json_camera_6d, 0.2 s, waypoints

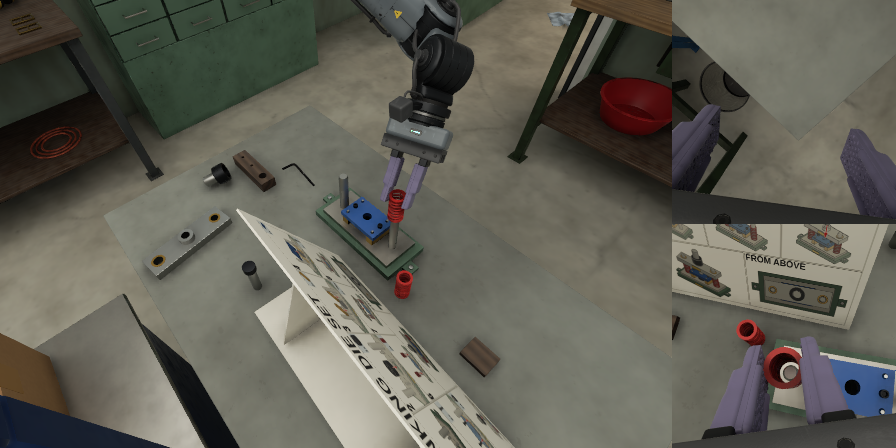R 101 -44 606, -27 92 30, -87 -36 34, 27. L 417 55 336, -9 66 74, 28 -70 66, 94. Base. Camera 627, -5 -61 -79
{"right": {"position": [0.101, -0.044, 0.606], "rotation": [-0.417, 0.169, -0.893, -0.868, -0.365, 0.336], "gripper": 0.027}, "left": {"position": [0.417, 0.055, 0.336], "rotation": [-0.956, -0.266, 0.120, 0.277, -0.699, 0.659], "gripper": 0.094}, "base": [0.000, 0.000, 0.000]}

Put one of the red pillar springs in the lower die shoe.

{"right": {"position": [0.102, -0.030, 0.624], "rotation": [-0.420, 0.168, -0.892, -0.866, -0.367, 0.339], "gripper": 0.000}, "left": {"position": [0.417, 0.055, 0.335], "rotation": [-0.956, -0.266, 0.120, 0.277, -0.699, 0.659], "gripper": 0.094}, "base": [0.000, 0.000, 0.000]}
